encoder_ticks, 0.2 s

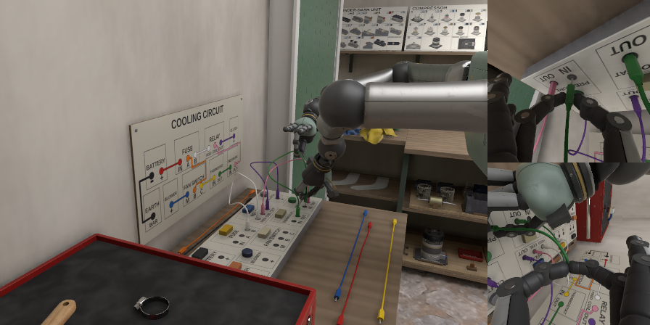R joints 92 62 -105 95 -24 43 61, 584 -163 216, 10 89 -44, 5 44 90, 0, tips 0 -9 128, 23 82 144, 0 6 131, -23 86 142. L joints 90 7 -109 94 -42 -19 37, 542 -159 73, 33 -44 -83, 72 69 -8, 5, tips 0 14 144, 23 -81 144, 0 -9 146, -23 -82 144. Torso joints 724. Base. Camera 381 1023 544, 29 -91 -29, -95 -30 1
3092,2752,848,3134,1777,2538,2747,0,0,-9,128,23,82,144,0,6,131,-23,86,142,3072,2124,808,3118,1571,1830,2465,5,0,14,144,23,-81,144,0,-9,146,-23,-82,144,724,0,0,2048

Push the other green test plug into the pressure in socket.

3106,2732,832,3123,1750,2515,2730,0,0,-2,124,23,82,144,0,-7,123,-23,89,140,3067,2119,798,3107,1583,1830,2459,0,0,3,139,23,-81,144,0,7,138,-23,-80,145,728,0,0,2048
